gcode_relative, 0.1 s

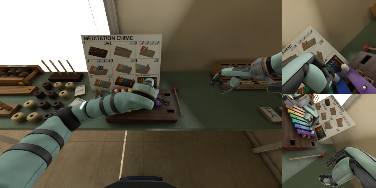R 489 -304 952, 0 0 -100, 82 57 0, 13, tips 13 21 105, 13 57 106, 5 37 62. L 557 -48 869, 33 -12 -94, -94 7 -34, 0, tips 18 -37 68, 14 -42 105, 5 -37 62. Base. Head 0 34. Camera 221 -1 1235, 65 0 -76, 0 -100 0

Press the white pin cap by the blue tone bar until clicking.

T1 G91 G1 X0.7 Y0.1 Z-0.3 A0.0 B0.0 C0.0 S13.6
T2 G91 G1 X1.4 Y-9.3 Z1.3
T2 M100 (index) -0.3 1.4 -0.2
